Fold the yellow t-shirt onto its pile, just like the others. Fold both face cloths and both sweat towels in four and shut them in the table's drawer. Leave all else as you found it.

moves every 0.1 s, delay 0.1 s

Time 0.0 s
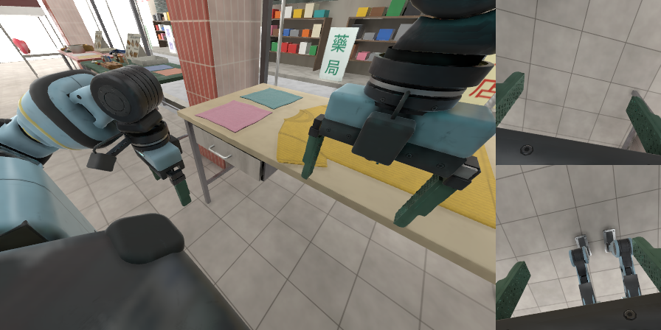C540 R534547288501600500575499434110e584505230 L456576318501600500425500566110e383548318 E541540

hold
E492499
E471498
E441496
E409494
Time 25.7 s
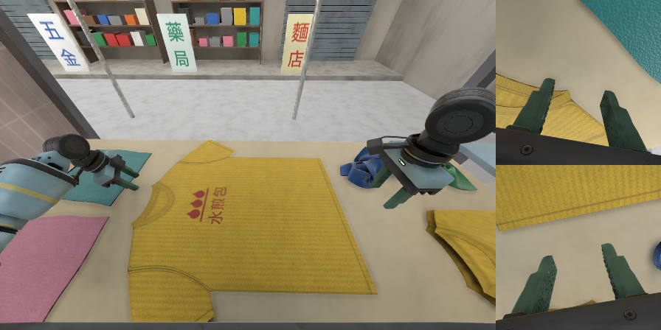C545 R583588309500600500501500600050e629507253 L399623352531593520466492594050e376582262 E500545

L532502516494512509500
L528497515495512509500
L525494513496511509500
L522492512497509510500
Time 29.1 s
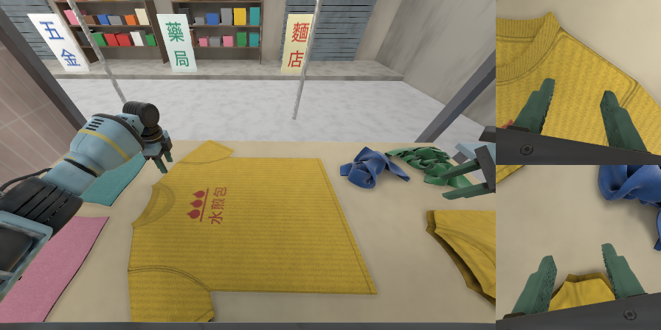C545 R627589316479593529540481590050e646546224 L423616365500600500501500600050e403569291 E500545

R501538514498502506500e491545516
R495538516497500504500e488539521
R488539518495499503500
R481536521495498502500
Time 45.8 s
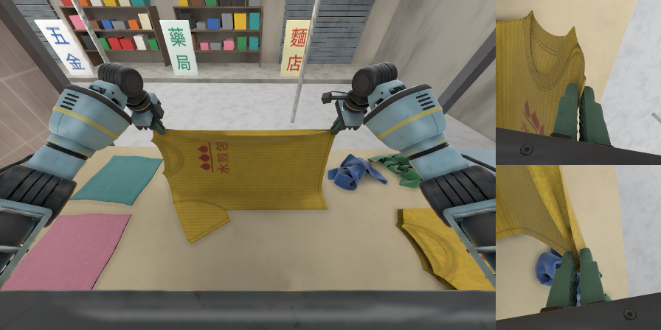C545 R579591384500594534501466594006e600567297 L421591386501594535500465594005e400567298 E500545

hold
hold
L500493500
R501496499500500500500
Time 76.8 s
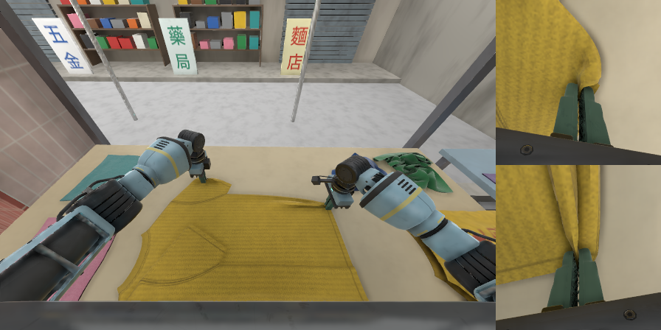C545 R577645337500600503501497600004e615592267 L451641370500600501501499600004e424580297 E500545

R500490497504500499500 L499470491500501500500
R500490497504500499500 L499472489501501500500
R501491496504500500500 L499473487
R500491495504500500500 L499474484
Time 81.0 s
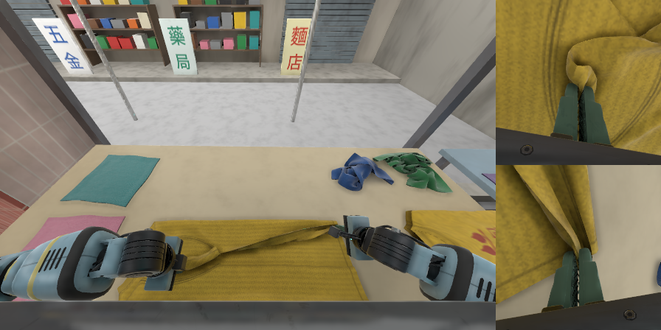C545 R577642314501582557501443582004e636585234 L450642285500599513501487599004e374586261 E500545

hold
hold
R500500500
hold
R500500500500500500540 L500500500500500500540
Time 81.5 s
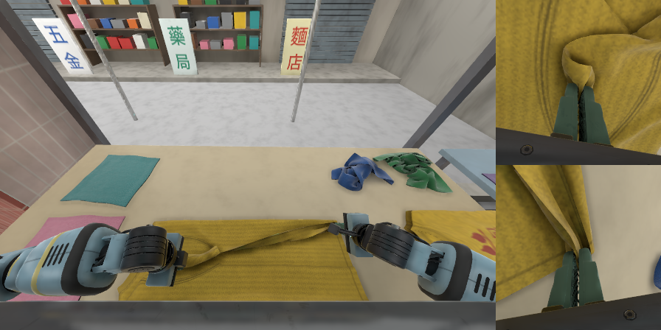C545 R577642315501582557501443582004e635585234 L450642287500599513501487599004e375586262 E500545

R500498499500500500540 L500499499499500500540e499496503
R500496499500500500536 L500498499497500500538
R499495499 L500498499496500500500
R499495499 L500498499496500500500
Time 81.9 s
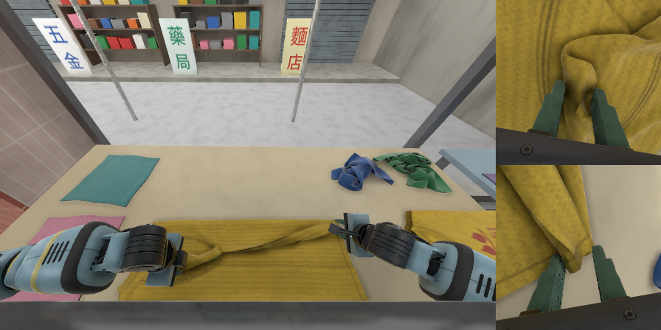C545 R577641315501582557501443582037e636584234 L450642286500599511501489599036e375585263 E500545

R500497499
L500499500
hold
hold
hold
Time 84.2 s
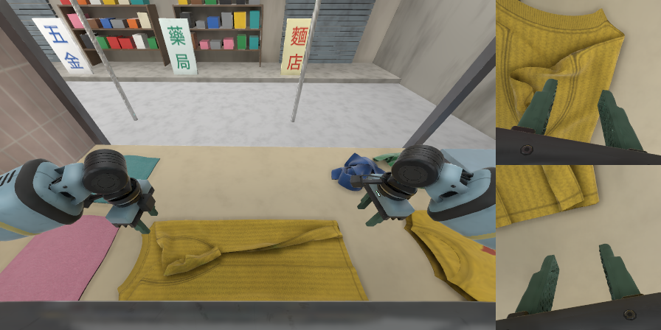C545 R588617312500600501502499600045e635576251 L428618309501600499501501600045e367567262 E500545

hold
hold
R496502500497500500540 L509502494498500501540
R492503500494500500540e494501512 L519504488495500501540
R488507500491500500538e492500517 L529508483492500500540
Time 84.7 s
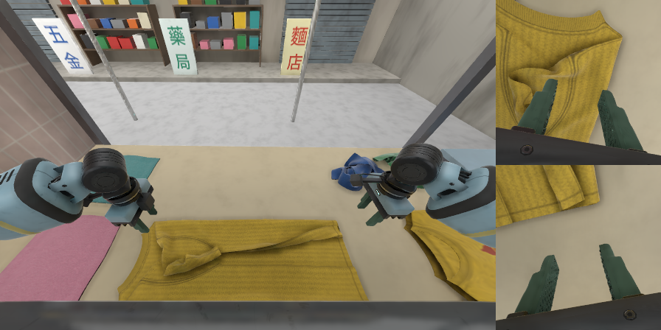C545 R587618312500600497501503600059e633577254 L430618307500600497501503600055e369569265 E500545

R485511499489500500500e489501520 L534512479489500500528
R485516498488500500500e487503520 L533515478488500500500
R487518498488500500500e488502519 L529517480488500500500
R488521498488500501500e488502517 L525519482488500501500
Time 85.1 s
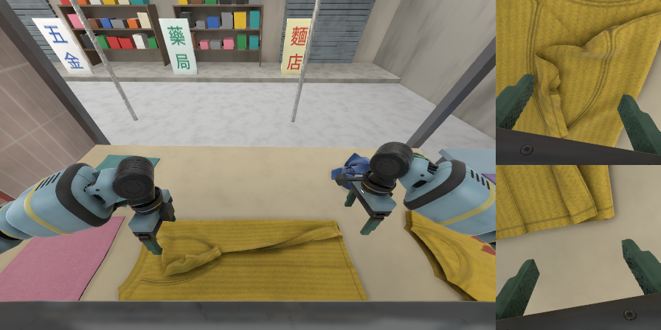C545 R581622312500599483501517599090e629578261 L443623300500599483501517599090e375574271 E500545

R489523497488500501500e488502516 L521521484488500501500
R491526497492500500500e490503511 L516524487492500500500
R493530496496500500500e493507505 L512527490496500500500
R495526496 L508524493
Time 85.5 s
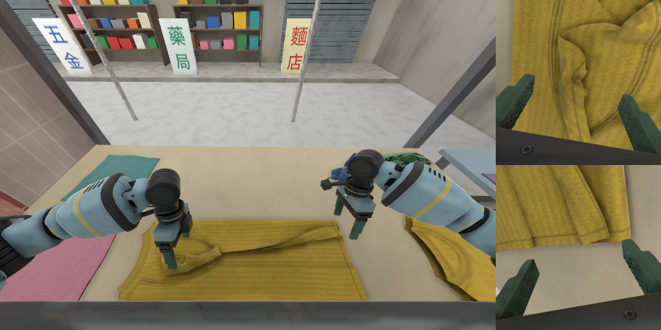C545 R577633310500594467501533594090e624579267 L452632292499595468501532595090e383582275 E500545

R497521497500500500500 L504519496
R498512498 L502510499500500499500
hold
L500500500
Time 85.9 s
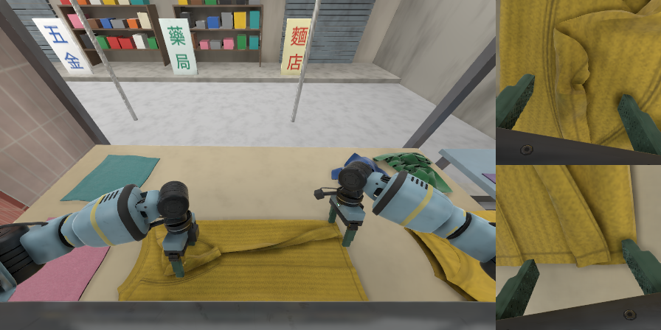C545 R575642309500594466501534594090e623582267 L454640290499594466501534594090e385586275 E500545

hold
L500500499
R500500498 L500500496
R500499496 L499499492
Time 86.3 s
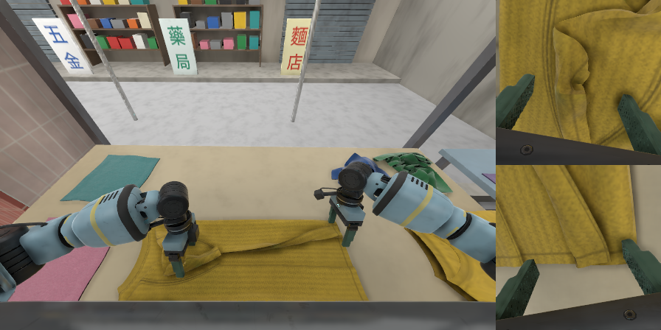C545 R575641309500594466501534594090e623582267 L454640290499594467501533594090e385586274 E500545

R500499492 L499499487499499500500
R500499489 L499499483
R500499487 L499500482
R500499487 L499500482
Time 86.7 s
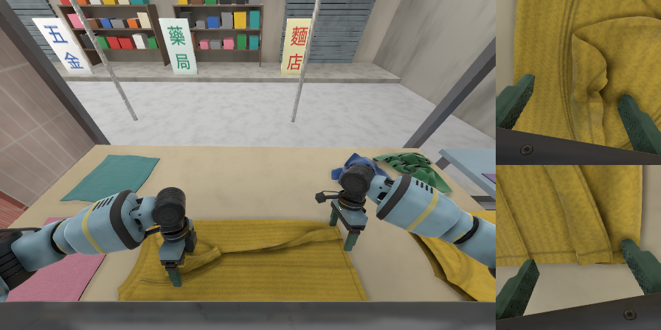C545 R575641305500594466501534594090e624581265 L454640284500594466500534594090e384586272 E500545

R500500486 L500500481
R500501486 L500500482e494498495
R500500485 L499500482
R500500485 L499500482
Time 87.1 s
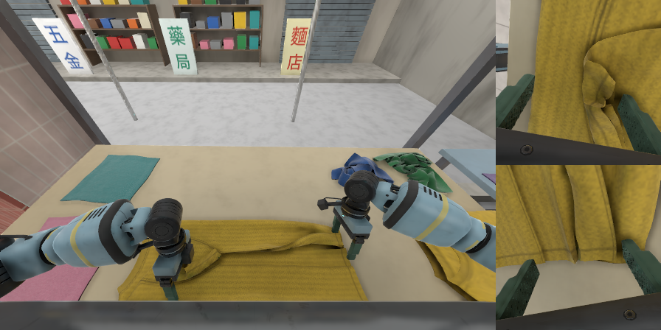C545 R575641299500594466501534594090e627581262 L453640276500594466500534594090e381587270 E500545

R500500485 L499500482
R500500485 L498499482
R500500484 L498499482
R500500484 L497499482
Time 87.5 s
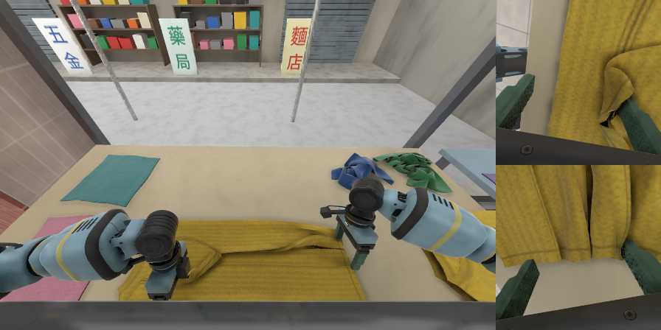C545 R575641292500594466501534594090e630580257 L453640267500594466500534594090e378587266 E500545

R500500484 L497499482
R500500485 L497499483
R500500487 L497499486
R500500490 L498499490
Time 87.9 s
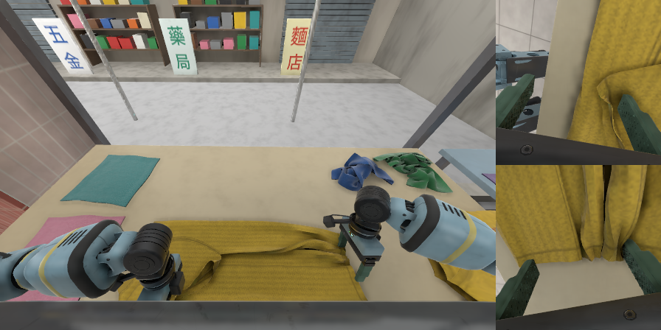C545 R575641286500594466501534594090e632579254 L451639261500594466500534594090e377587263 E500545

L499499495
R500500499
R500500500 L500500500
hold
hold
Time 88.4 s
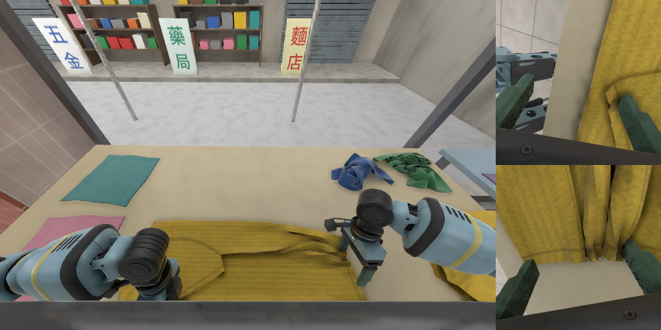C545 R575641284499594466501534594090e633578252 L451639259500594465500535594090e376587262 E500545

L498496499497500500500
L496490499493500500500
L493485499490501500500
L490482500489501500500
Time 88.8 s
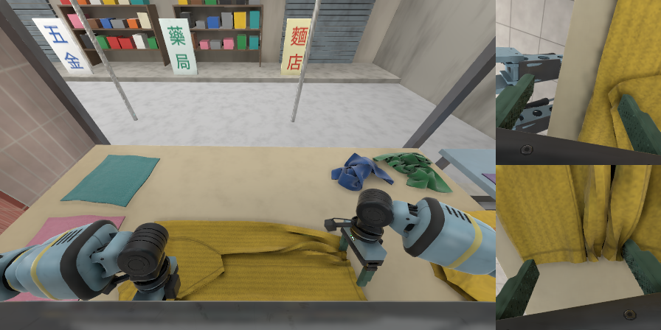C545 R575641284499594466501534594090e633578252 L450636258500591459501541591090e375586262 E500545

L487482506
L485484512502500500500
L483486519506500500500
L482486526506500500500
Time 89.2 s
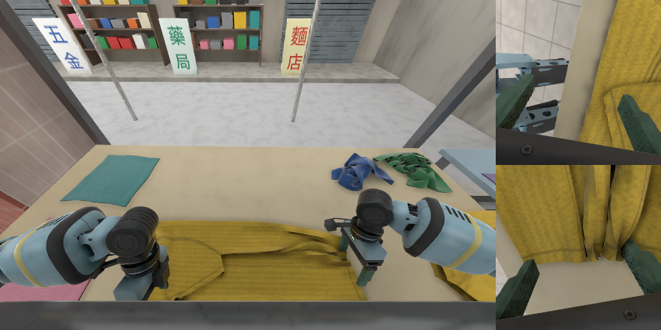C545 R575641284499594466501534594090e633578252 L444629262500590455501545590090e372580262 E500545

L480487533506500500500
L479488537506500500500
L482491533505500500500
L486494525504500500500
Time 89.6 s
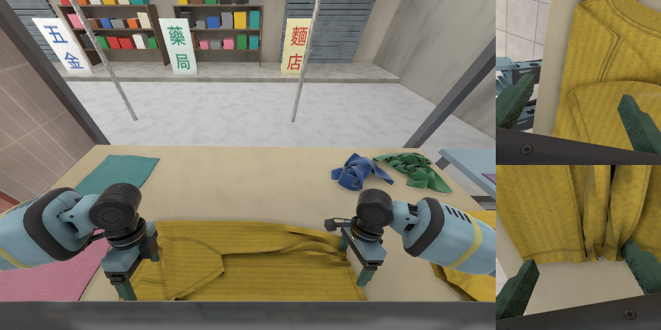C545 R575641284499594466501534594090e633578252 L435623278500593464501536593090e367572260 E500545

L492497514
hold
hold
hold
R501497505
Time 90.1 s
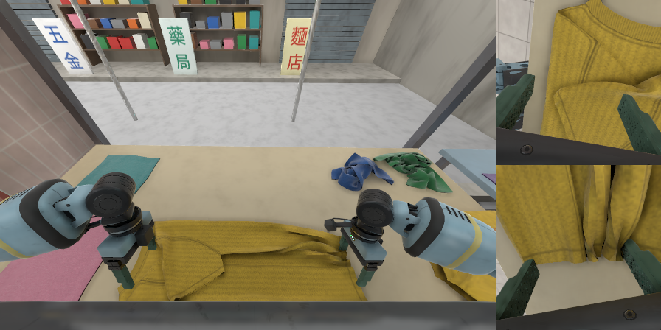C545 R575641284499594466501534594090e633578252 L433622281500594466501534594090e367571260 E500545

R503495511
R503496515
R502498514
R501500509
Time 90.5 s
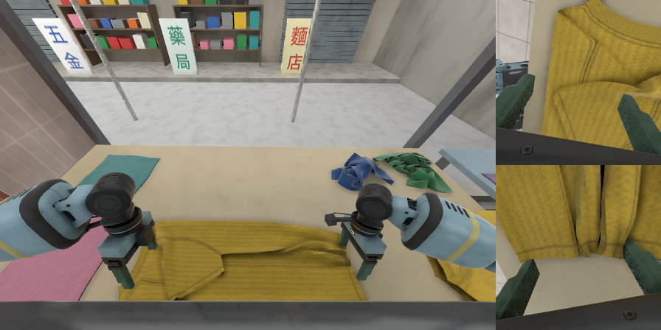C545 R576640288500594466501534594090e632578254 L433622281500594466501534594090e367571260 E500545

R501500503
hold
hold
hold
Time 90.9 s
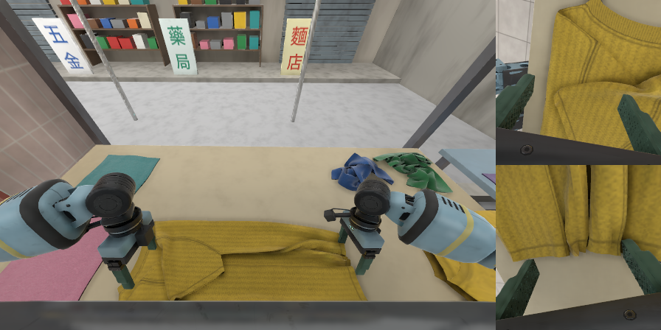C545 R576639290499594466501534594090e632578255 L433622281500594466501534594090e367571260 E500545

R500502500
R500504500
R500505500
R500505500
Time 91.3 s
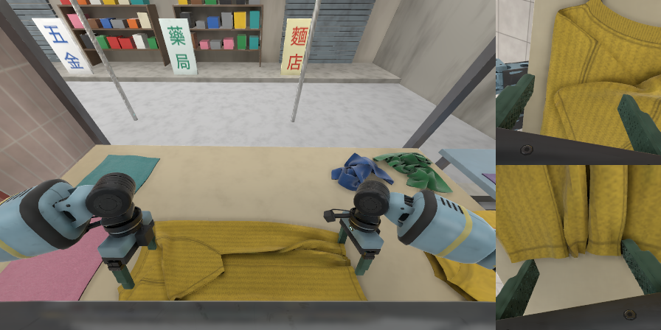C545 R576641290500594466501534594090e631579255 L433622281500594466501534594090e367571260 E500545

R500505500
R500505500
R500500500
hold
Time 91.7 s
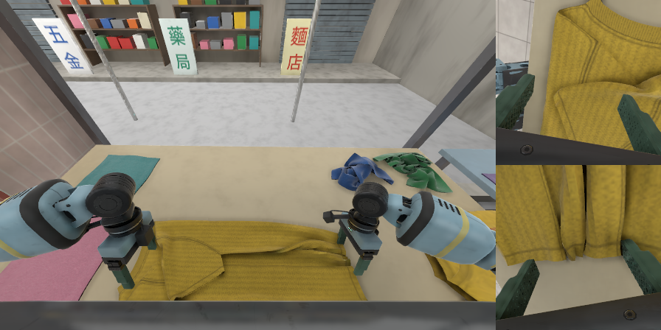C545 R576642290500594466501534594090e631579255 L433622281500594466501534594090e367571260 E500545

hold
hold
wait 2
R500500503
R500500506
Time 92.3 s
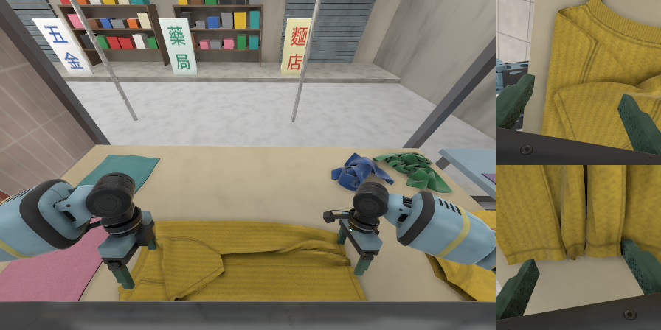C545 R576642290500594466501534594089e631579255 L433622281500594466501534594090e367571260 E500545

R501500510
R501500513
R501501514
R501501513
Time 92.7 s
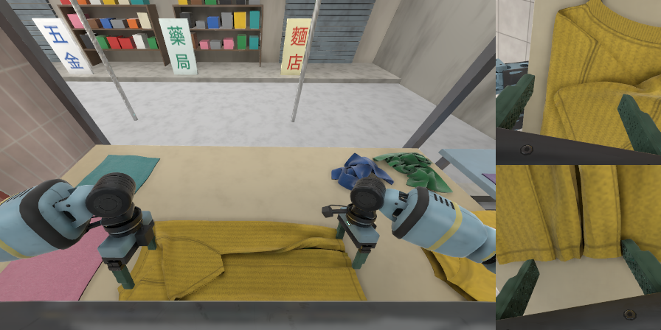C545 R576642295499594466501534594090e630580257 L433622281500594466501534594090e367571260 E500545

R501500513
R501500514
R501501514
R501501513
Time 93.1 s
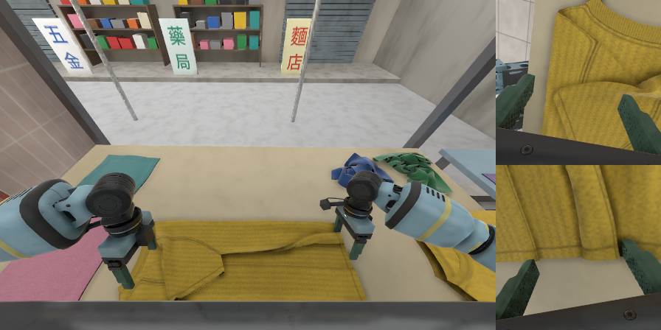C545 R577642301499594466501534594089e627581261 L433622281500594466501534594090e367571260 E500545

R501500511
R501501508
R501501504
hold
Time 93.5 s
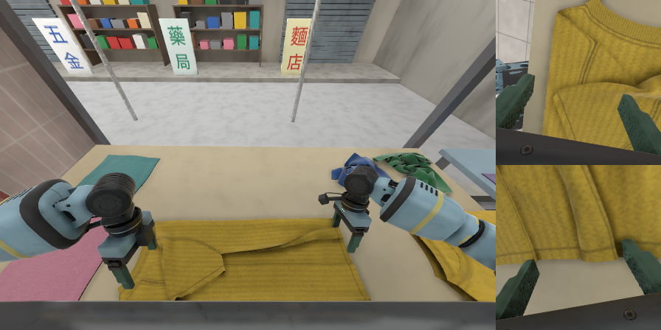C545 R577642305500594466501534594089e625581263 L433622281500594466501534594090e367571260 E500545

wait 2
R497499500
R495497499
R494497496
R494496492
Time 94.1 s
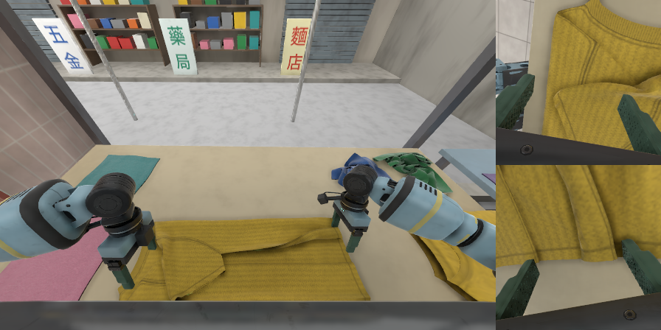C545 R576641305500594466501534594090e625582264 L433622281500594466501534594090e367571260 E500545

R496495489
R499493489
R500492489
R499492489
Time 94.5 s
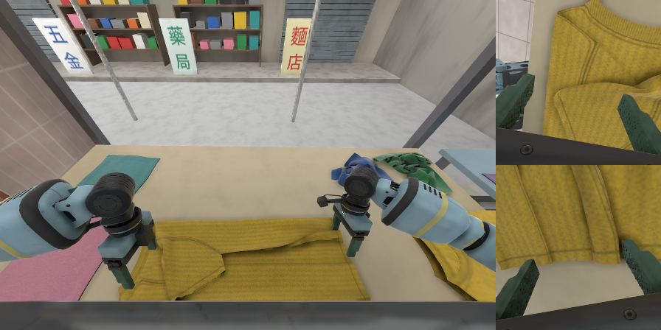C545 R575639301500594466501534594090e627581262 L433622281500594466501534594090e367571260 E500545

R500494489
R500496488
R500498487
R500499487
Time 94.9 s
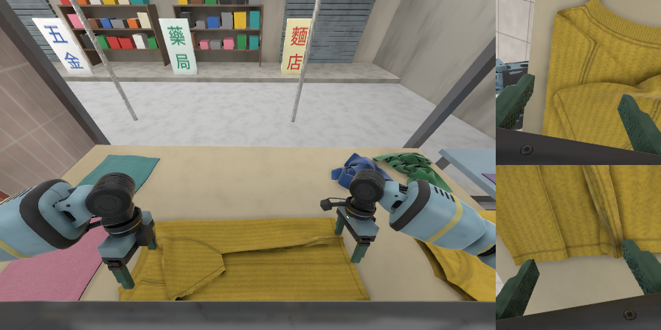C545 R574636296500594466501534594090e629579259 L433622281500594466501534594090e367571260 E500545

R499501487
R500502487
R500503487
R500503487
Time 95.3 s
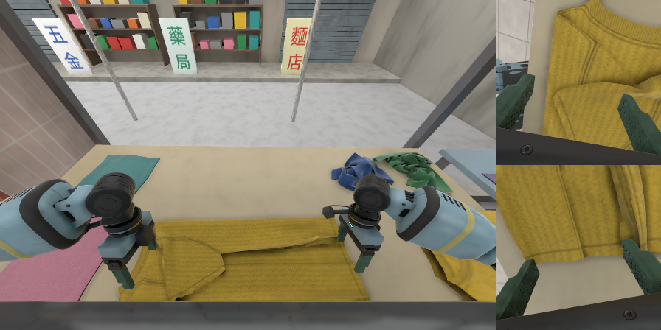C545 R574636289500594466501534594090e632578255 L433622281500594466501534594090e367571260 E500545

R500503487
R500502487
R500502490
R500501493
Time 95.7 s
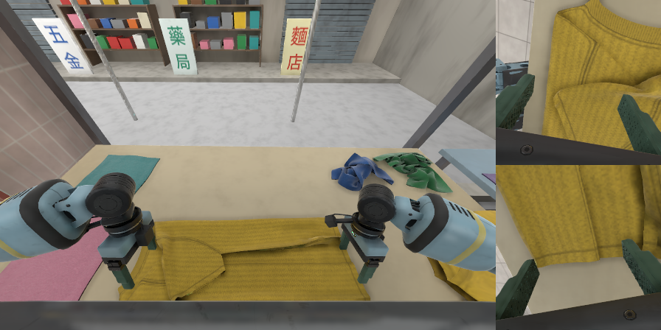C545 R574637284499594466501534594090e633578252 L433622281500594466501534594090e367571260 E500545

hold
R500500499
hold
hold
R500497500501502500460 L505498506501503499460
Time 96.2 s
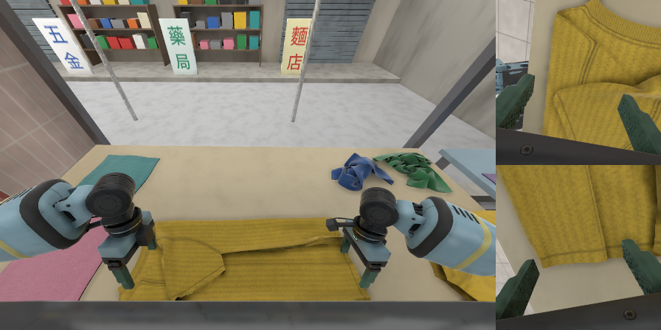C545 R574638283499594466501534594090e634578252 L433622281500594466501534594090e367571260 E500545

R499493500502503499500 L510495514503507498500
R499489501503505498500 L515492523504511498500
R499487501505507498500 L519491528505513497500
R498486501505507498500 L523491529506514496500e519500527
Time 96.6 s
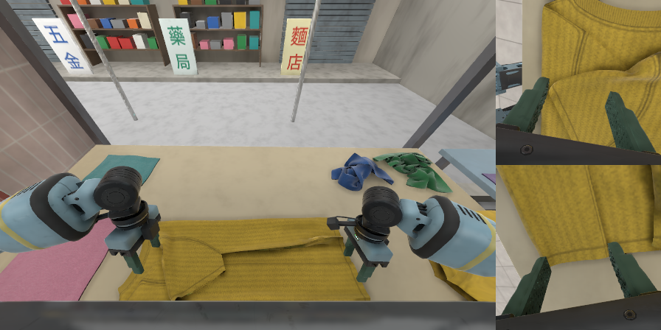C545 R574635283499595469506531595055e634576251 L436620287499595469511531595054e370572265 E500545

R497486501505507498500 L523491528506515496500e518492527
R496487502505508498500 L523492527506515496500e518493525
R496489502505508498500 L523493526507515496500
R496492501505507498500 L524496523506515496500
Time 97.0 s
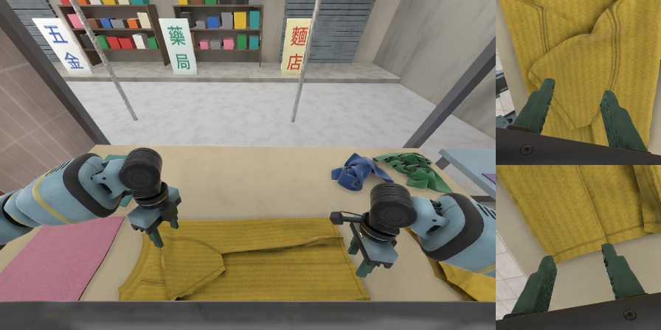C545 R573629283499597476518523596050e636574250 L446616299499598478534521592050e379571277 E500545

R496494501505508498500 L525497522506514496500
R495496501503511498500 L526499519504514497500
R493497501502514499500 L526500518503513498500e522494519
R491497501502516499500 L526500517502513499500e522488520
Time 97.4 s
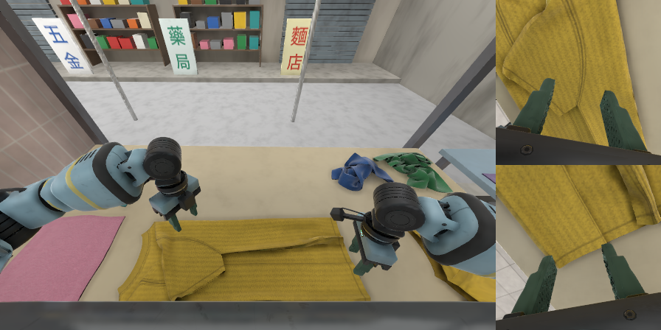C545 R571626284500599483531516594050e636573251 L457615309500599486554512583050e388571285 E500545

R490497501502516499500 L525500516502513499500e523491518
R488498501502516499500 L526501516502513499500
R486498502502516498500 L526500516502512499500
R484498502501516498500 L527500516502512499500
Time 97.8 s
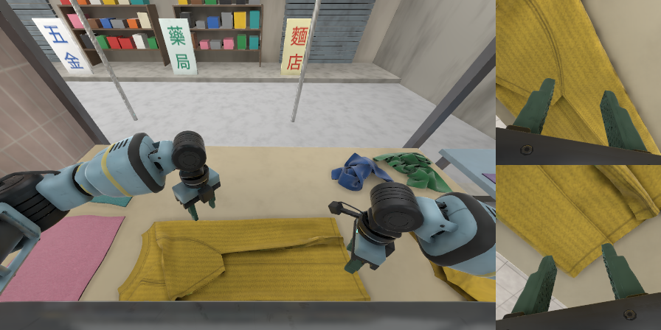C545 R566625284497599486553513584050e634575252 L469615316498599489570509571050e399568293 E500545

R482498502502516499500e490507512 L527501515502513498500
R481498502502516499500 L528502514502513498500
R480498503502517499500 L528502514502513499500
R479499503502517499500 L528503513502513499500
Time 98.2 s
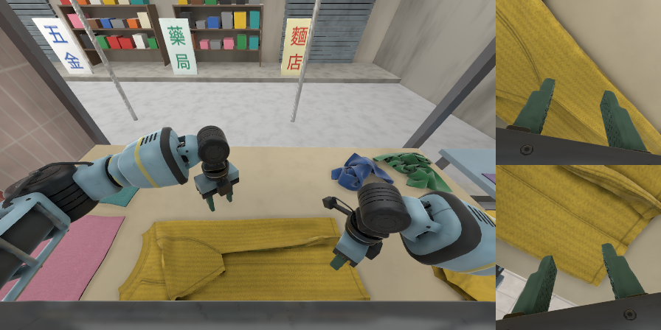C545 R558624285497599490575509566050e628581259 L482616324498600492584506554050e414568300 E500545

R477499503502516499500e483509519 L529502513502513498500
R475499503502516498500e483504523 L529503512502513499500
R474498504502516499500e481501524 L529504511502513499500
R473498504502516499500e480497525 L530504510502513498500
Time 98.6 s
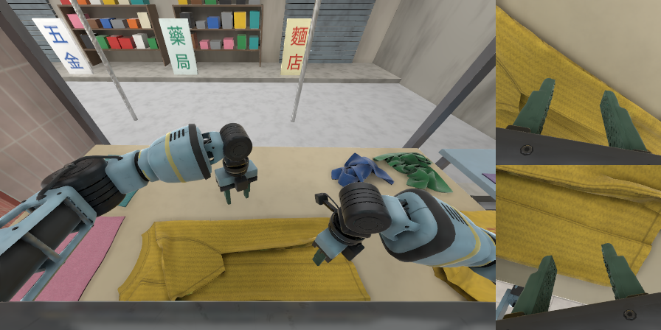C545 R547623287497600494589505545050e620583268 L495617329498600495593504536050e427567302 E500545

R472499503502516499500e479494527 L531505509502512498500
R470499504502516499500e477491528 L531505509502512499500
R469500504502516499500e473495526 L531507507502513499500
R469499504502517499500e471495525 L531507506502513499500
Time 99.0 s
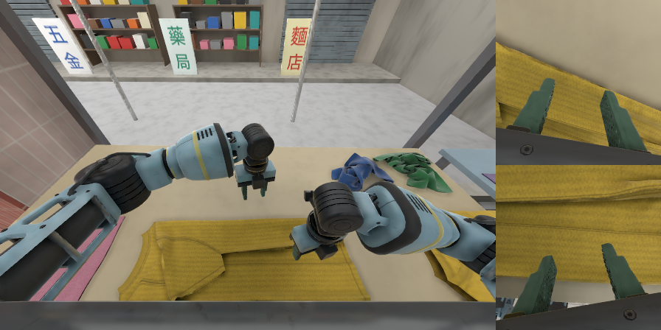C545 R537623288498600497597503526050e613581278 L507619333499600497598502520050e437566303 E500545

R469500503501516499500e470496523 L531508504502512498500
R474499504501513499500e475494519 L526506503502510498500
R481499503501509500500e482492515 L518505502501507499500
R489500501501505500500e491493508 L509503501501504500500
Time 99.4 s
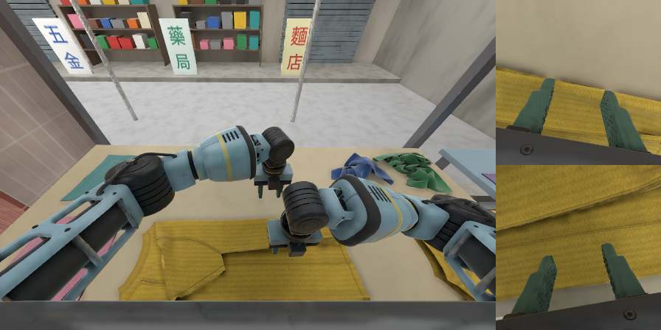C545 R524623290500600499600500503050e601579288 L519622335500600500600500502050e450566302 E500545

Re497498502
L501499500
hold
hold
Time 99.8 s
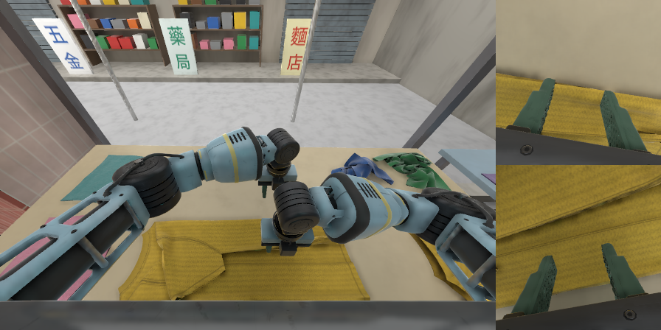C545 R521623290500600500600500498050e598578290 L522623335500600500600500499050e452566302 E500545

B499497500
B497492500
B495487500
B494482499
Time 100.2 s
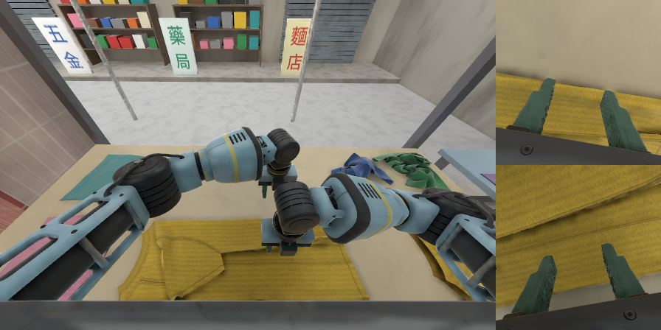C545 R521623290500600500600500499050e599578290 L522623335500600500600500499050e453566302 E500545

B492477499
B491473500
B490470500
B489468499
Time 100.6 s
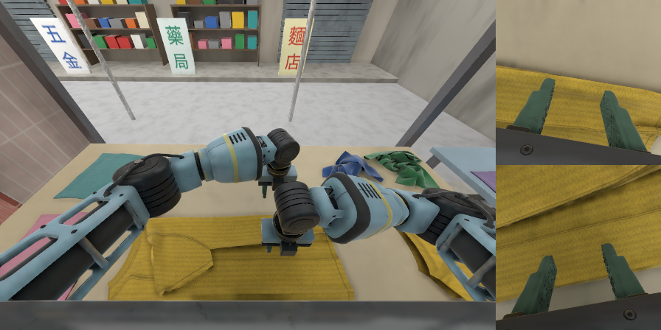C545 R521623290500600500600500499050e599578290 L522623335500600500600500499050e452566302 E500545

B488466499
B487464499
B487464499
B488464499
